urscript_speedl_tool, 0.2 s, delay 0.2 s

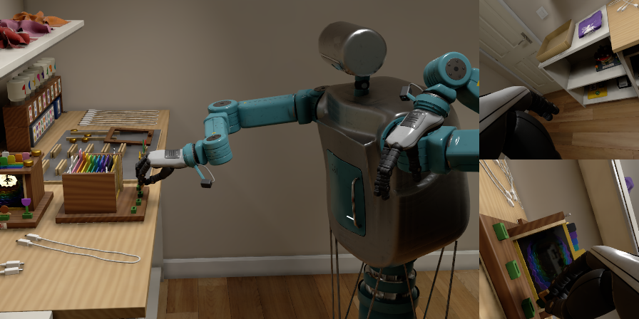R -253 569 1642, -58 73 36, -81 -51 -29, 0, tips 15 40 124, 23 54 126, 6 54 126. L 297 392 1122, 0 100 0, 73 0 68, 96, tips 15 12 123, 21 -106 124, 4 -106 125. Base. Camera 638, 0 30 96, 100 -1 0

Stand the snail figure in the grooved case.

speedl(in_tool([0.003, -0.007, 0.000, 0.00, 0.00, 0.00]), a=5) # right
rq_move(255) # right
set_thumb([0.000, 0.000, 0.000]) # right
set_index([0.000, 0.000, 0.000]) # right
set_middle([0.000, 0.000, 0.000]) # right
speedl(in_tool([0.000, 0.000, 0.000, 0.00, 0.00, 0.00]), a=5) # left
rq_move(0) # left
set_thumb([0.000, 0.000, 0.000]) # left
set_index([0.000, 0.000, 0.000]) # left
set_middle([0.000, 0.000, 0.000]) # left
set_base([0.000, 0.000, 0.00])
